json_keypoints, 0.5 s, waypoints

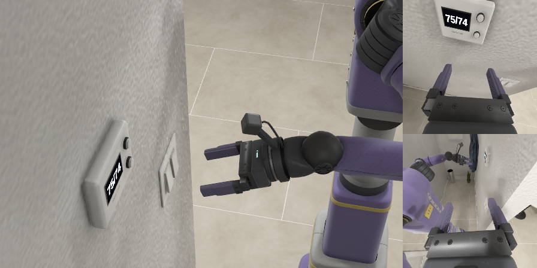R 281 -110 1641, -1 96 -27, 99 4 10, 68. L 278 457 1467, 94 14 -31, 15 -99 0, 68. Camera 109 1157 2256, 18 -69 -70, -97 -23 -2
{"right": {"points": [281.9, -225.6, 1673.3, 237.4, -111.8, 1636.0, 324.9, -108.5, 1645.2]}, "left": {"points": [165.2, 440.5, 1503.8, 284.5, 414.0, 1466.5, 271.6, 500.6, 1466.6]}}

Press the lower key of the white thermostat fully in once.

{"right": {"points": [280.2, -226.1, 1673.4, 235.7, -112.2, 1636.2, 323.2, -109.0, 1645.5]}, "left": {"points": [163.6, 440.0, 1503.8, 282.9, 413.4, 1466.7, 270.0, 500.1, 1466.8]}}
